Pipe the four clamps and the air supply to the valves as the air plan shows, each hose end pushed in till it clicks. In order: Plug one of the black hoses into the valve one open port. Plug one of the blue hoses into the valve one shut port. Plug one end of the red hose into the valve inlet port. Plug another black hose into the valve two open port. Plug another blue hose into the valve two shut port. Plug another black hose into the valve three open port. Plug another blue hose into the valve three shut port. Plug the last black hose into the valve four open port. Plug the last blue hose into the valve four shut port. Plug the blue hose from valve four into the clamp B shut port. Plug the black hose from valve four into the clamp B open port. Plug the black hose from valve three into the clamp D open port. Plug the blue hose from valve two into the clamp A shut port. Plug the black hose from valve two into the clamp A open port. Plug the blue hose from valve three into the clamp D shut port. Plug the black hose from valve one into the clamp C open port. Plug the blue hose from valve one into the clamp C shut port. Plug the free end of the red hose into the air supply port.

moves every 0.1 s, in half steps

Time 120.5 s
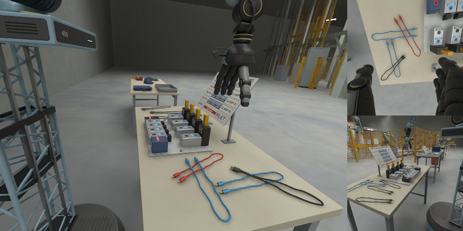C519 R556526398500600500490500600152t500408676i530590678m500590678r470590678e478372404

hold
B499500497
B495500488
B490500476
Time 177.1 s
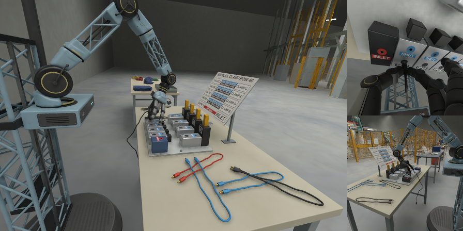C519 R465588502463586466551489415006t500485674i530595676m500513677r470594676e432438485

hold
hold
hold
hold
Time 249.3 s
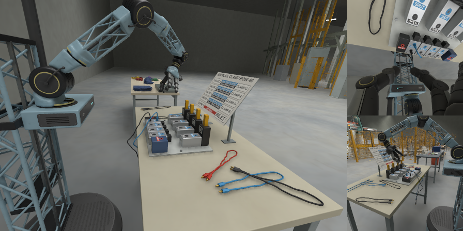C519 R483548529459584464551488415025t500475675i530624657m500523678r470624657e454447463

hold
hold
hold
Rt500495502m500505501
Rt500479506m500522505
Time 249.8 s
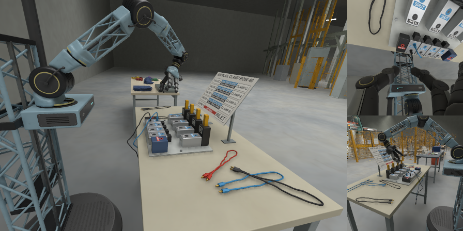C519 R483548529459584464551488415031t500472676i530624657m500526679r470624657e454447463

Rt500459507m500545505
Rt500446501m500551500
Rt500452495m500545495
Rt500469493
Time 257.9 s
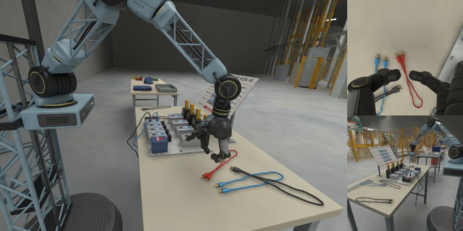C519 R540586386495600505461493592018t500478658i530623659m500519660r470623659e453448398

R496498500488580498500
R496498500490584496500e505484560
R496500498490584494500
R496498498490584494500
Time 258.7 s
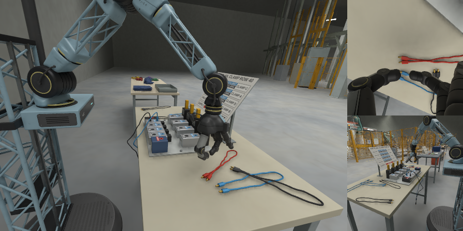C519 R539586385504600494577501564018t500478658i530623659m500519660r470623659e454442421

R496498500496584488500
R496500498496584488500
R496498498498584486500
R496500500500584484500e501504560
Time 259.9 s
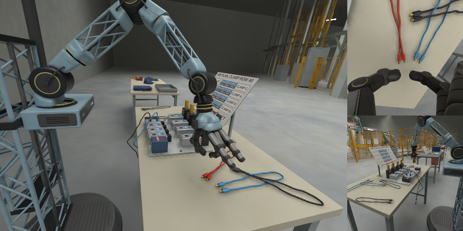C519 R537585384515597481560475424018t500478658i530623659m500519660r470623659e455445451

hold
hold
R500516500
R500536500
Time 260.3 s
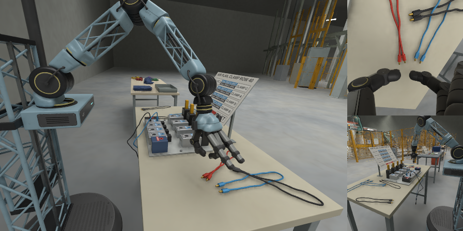C519 R537588384515597481560476423018t500478658i530623659m500519660r470623659e456446451

R500562500
R502574502
R500566502
R500546500
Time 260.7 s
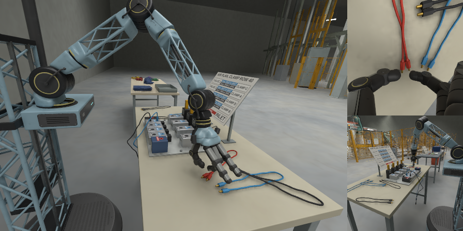C519 R537602385514597481560476424018t500478658i530623659m500519660r470623659e462453449

R500522502
R500506500
hold
hold
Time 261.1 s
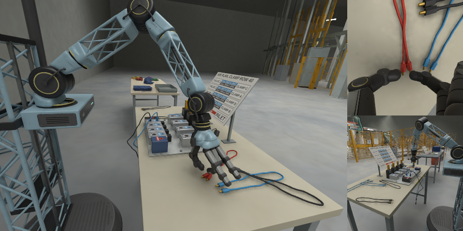C519 R537604384515597481560476424018t500478658i530623659m500519660r470623659e463454449

hold
R500504502
R500508504
R500510504
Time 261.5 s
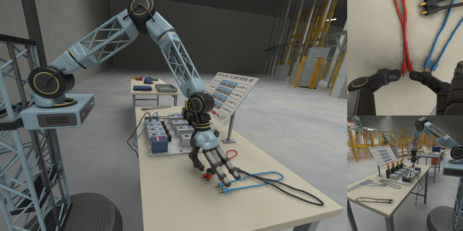C519 R537604385515597481560476424018t500478658i530623659m500519660r470623659e464455448

R500508504
R500508504
R500510504
R500510504
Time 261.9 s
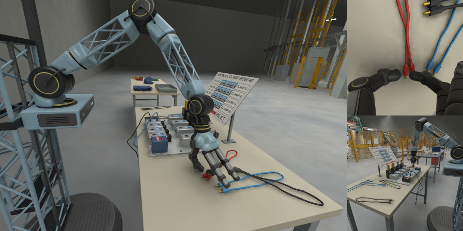C519 R537607386515597481560476424018t500478658i530623659m500519660r470623659e464456449

R500508502e506508508
R500508500e506508506
R500510500
R500512500
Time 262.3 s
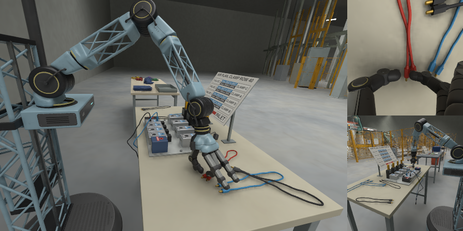C519 R537609386515597481560476424018t500478658i530623659m500519659r470623659e466457449

R500510500
R500500500m500501501
hold
R500500500
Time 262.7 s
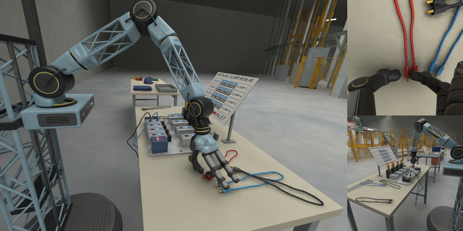C519 R537609386515597481560476424018t500478658i530623659m500519660r470623659e466458449

hold
hold
hold
Rm500501501
R498500504
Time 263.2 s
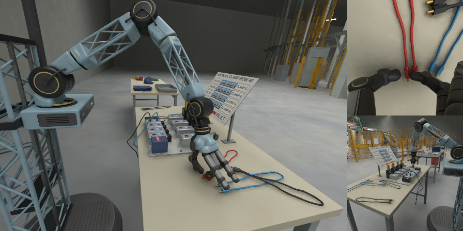C519 R537609386515597481560476424018t500478658i530623659m500519660r470623659e466458449

R494500508
R488500516
R483500524
R481500530m500499499
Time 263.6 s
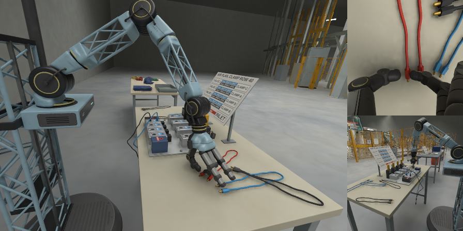C519 R535609390515597481560476424019t500478658i530623659m500520661r470623659e464456451

R483500528
R492498512506500506500
R502498496512500510500
R504498490510500508500
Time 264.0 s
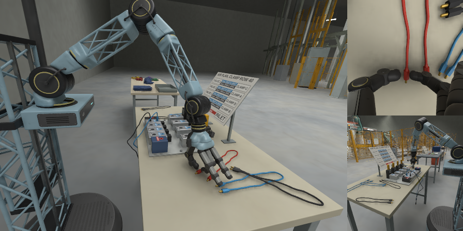C519 R533609392511598486560482422018t500478658i530623659m500519660r470623659e464455451

hold
R500498504
hold
hold
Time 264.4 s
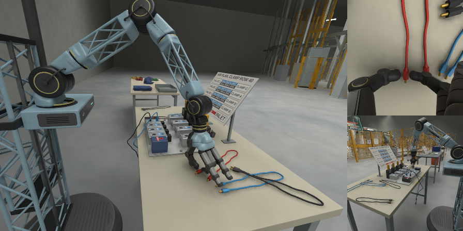C519 R533609392510599487561483422018t500478658i530623659m500519660r470623659e464455449

hold
R500502498502500502500
R500506496504500502500
R500510494506500504500
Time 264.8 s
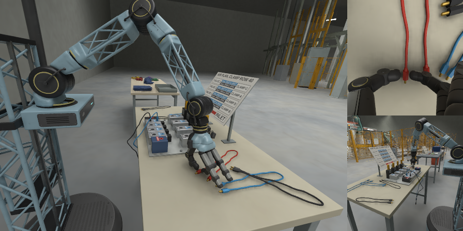C519 R533609392509599488561485422018t500478658i530623659m500519660r470623659e465456448

R498510494506500504500
R498510494506500504500
R500498500500500500500
hold
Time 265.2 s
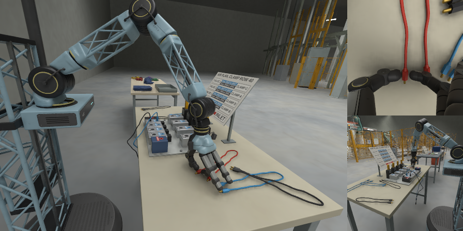C519 R533610391507599491561489422018t500479657i530623659m500519660r470623659e466457445

hold
hold
hold
hold
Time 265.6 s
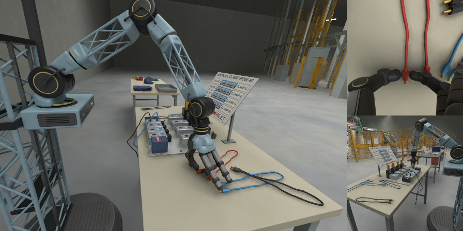C519 R533610392508599490561488422018t500478658i530623659m500519660r470623659e465457446

R500500500502500502500t500503500i500502498m500498500r500502498
Rt500505500m500495500
hold
Rt500504500m500495500
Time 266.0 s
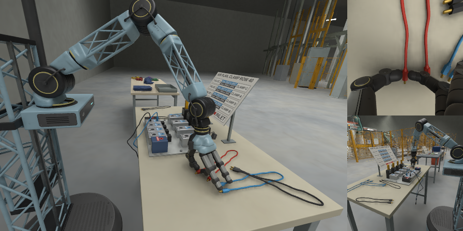C519 R533610392507599491561489422010t500482658i530622660m500515660r470622660e466457446

Rt500503500m500495500
Rt500501500m500500501
Rt500501498i500502498m500496497r500502498
Ri500501499r500501499
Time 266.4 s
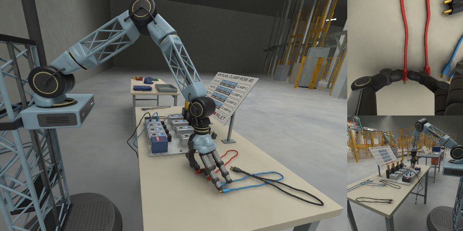C519 R533610392507599491561489422007t500483657i530621660m500514660r470621660e466457446

Rt500503498i500500499m500494497r500500499
Ri500500499r500500499
Ri500501499r500501499
Rt500503499i500502498m500494498r500502498
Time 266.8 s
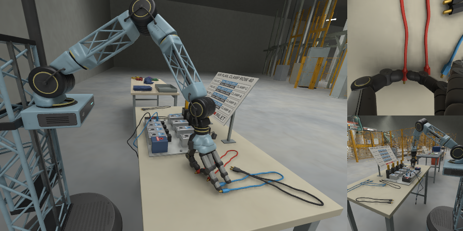C519 R533610392507599491561489422006t500484657i530617664m500513659r470617664e466457446

Rt500504499i500503498m500493497r500503498
R500498500m500492496
R500494500t500505498i500502498m500491496r500502498
R500484500500502498500
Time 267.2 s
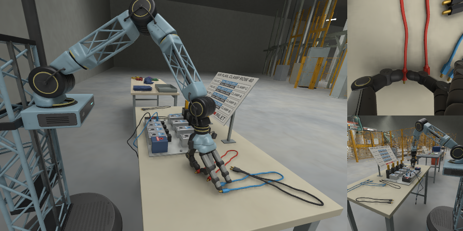C519 R533609392507599491561489422005t500484658i530618663m500512660r470618663e465457446

R504466500t500507497i500498501m500490495r500498501
R510446502504502494500i500496503m500489494r500496503
R518428504508504490500t500508496i500495504m500488493r500495504
R524408503512506484500i500495503m500487492r500495503
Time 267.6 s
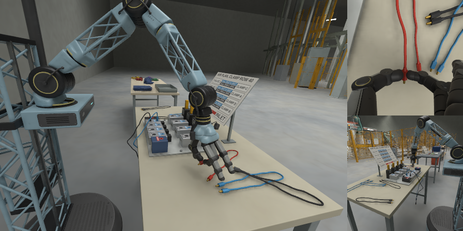C519 R536596392513599495558488420005t500484658i530614666m500512660r470614666e460449444

R530390507514508480500
R534378509516510480500t500509495i500498501m500485491r500498501
R538374509516510480500e440440481
R542374509516510480500t500510494i500498501m500484490r500498501
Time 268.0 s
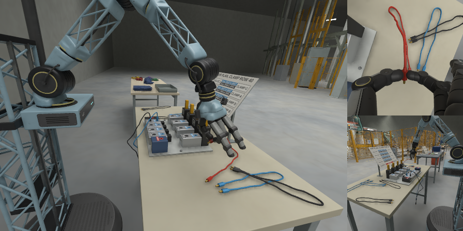C519 R544570394528596503551488415005t500484658i530611667m500512660r470611667e447435439

R542372511516510480500
R542370509516510480500t500511494i500498502m500482489r500498502
R540372509516508480500
R542374511516508480500i500498502m500481488r500498502
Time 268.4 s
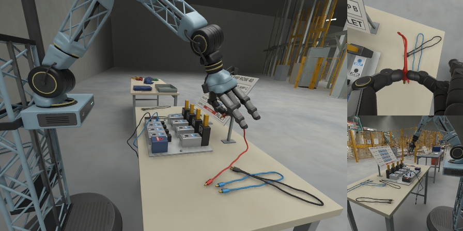C519 R553542397542590511543491410005t500485658i530609669m500513660r470609669e435425436

R546374511518510482500
R552378513518510482500t500512493m500479487
R562386515516508484500e488494496
R570390518516508484500t500513492i500499500m500478485r500499500e502502500
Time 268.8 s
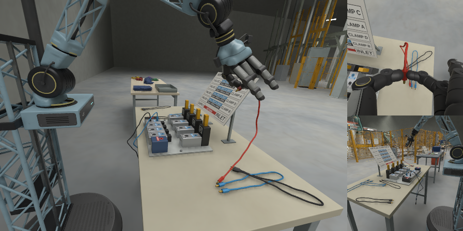C519 R566516399554582518535497406005t500485658i530608670m500512661r470608670e429422434

R579396520516508484500
R577406520516508484500t500514491i500498501m500477484r500498501
R564426516514506486500i500497502r500497502
R540452513512506490500t500515491i500496502m500476483r500496502
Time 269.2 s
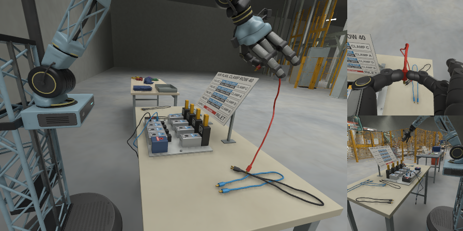C519 R581497404562575523530504405005t500485658i530605671m500512661r470605671e433424433

R506480504510506492500
R472510495506504494500t500515490i500498501m500474481r500498501
R438540485502502498500
R414562480500502502500t500516489i500498501m500473480r500498501
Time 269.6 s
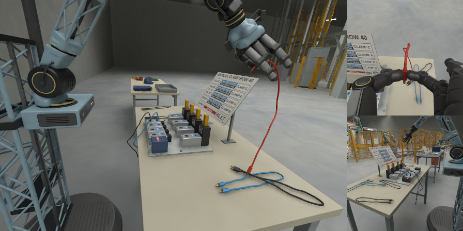C519 R573502402565573523528506404005t500485658i530602673m500512661r470602673e428421432

R399574478498502506500
R393580477496502508500t500517489i500497501m500472479r500497501
R393582477494502510500
R395582477494502510500t500518488i500498501m500471478r500498501e462482499
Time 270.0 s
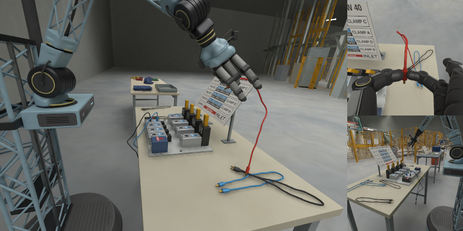C519 R550519397562576520526505403005t500485658i530599674m500512661r470599674e416415429

R395582476494502510500e468486499
R395584476494500512500i500498501m500470477r500498501
R397588474494502512500t500519487i500498501m500469476r500498501
R401588476494502514500
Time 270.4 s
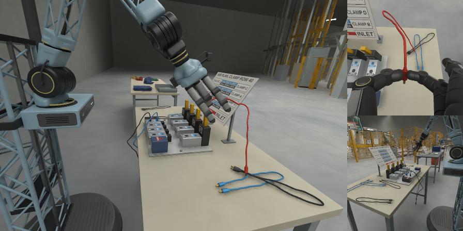C519 R528538392556581516524503403004t500485658i530597675m500512661r470597675e410412428

R404592480492502516500i500498501m500468475r500498501
R406594480492502516500
R407596478492502516500
R407596478492500516500
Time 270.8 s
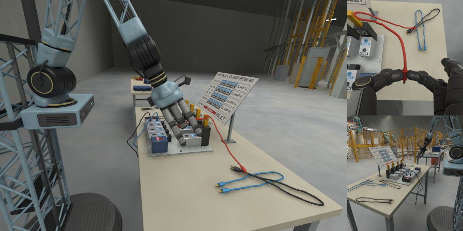C519 R507558387548587511523500403004t500485658i530596675m500512661r470596675e410412426

R408598480494500518500
R408596480494500520500
R409594478494500520500
R409588478494500518500e546524485
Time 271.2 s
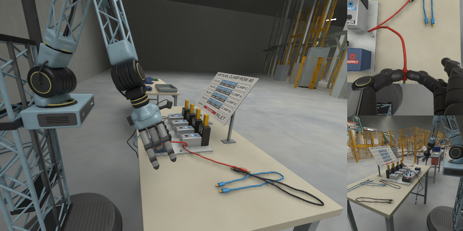C519 R487579382536593508523499403004t500485658i530596675m500512661r470596676e418416421

R410582480496500518500e546526481
R412574480498500518500
R413564480498500516500
R416558480500500512500
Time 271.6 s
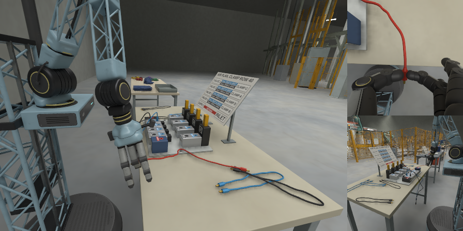C519 R468594378525597506523500403004t500485658i530596675m500512661r470596676e426421415

R420552482
R426548482
R436546486e525526457
R448544489e533530467
